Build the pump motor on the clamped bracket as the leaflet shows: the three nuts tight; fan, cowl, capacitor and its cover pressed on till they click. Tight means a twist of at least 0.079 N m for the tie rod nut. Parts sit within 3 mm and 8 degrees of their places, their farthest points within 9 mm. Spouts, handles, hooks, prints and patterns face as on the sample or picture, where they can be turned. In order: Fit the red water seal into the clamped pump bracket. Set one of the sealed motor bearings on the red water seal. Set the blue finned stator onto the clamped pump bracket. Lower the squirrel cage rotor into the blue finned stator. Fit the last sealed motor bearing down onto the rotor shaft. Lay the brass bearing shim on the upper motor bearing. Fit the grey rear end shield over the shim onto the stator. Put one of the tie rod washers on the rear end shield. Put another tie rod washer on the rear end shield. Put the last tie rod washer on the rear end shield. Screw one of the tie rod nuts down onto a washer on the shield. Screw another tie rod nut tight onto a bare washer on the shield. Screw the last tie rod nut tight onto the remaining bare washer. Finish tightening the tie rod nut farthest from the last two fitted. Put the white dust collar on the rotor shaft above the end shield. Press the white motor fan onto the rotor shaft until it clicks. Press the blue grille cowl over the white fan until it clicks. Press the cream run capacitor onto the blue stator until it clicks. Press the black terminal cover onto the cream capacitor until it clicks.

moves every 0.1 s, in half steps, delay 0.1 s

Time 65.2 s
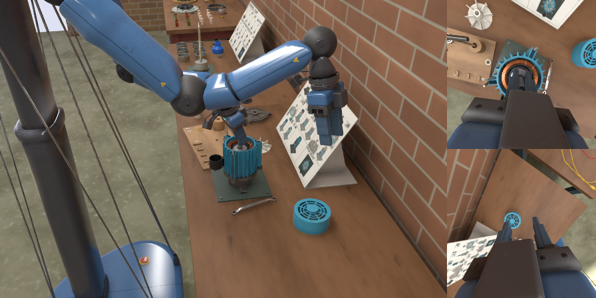C533 R563629463520597483436500423046e477603473 L512679543532594514540500409013e422623570

L495528504
hold
hold
L494520502
L494512502
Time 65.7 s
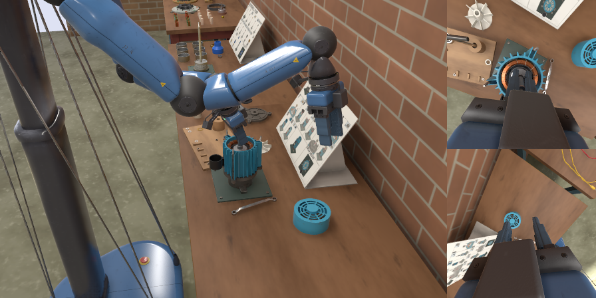C533 R562630463520597483436500423046e477603473 L512679543532594514540500409013e422623570

L496504501
L496502501499500503514
L496500501
L496498500
hold
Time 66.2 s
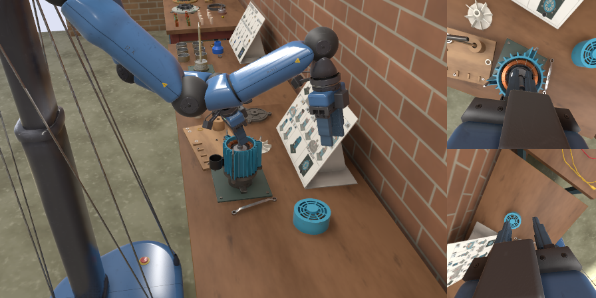C533 R563630463520597483436500423046e477603473 L512679543532594514540500409016e421624570

hold
hold
hold
hold
L500500500
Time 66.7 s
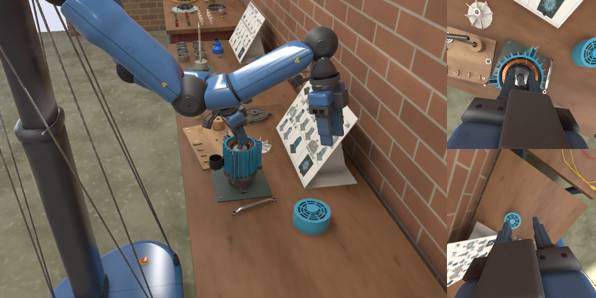C533 R563630463520597483436500423046e477603473 L511679543531594514540500409027e421624570

hold
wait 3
L500502500
hold
hold
hold
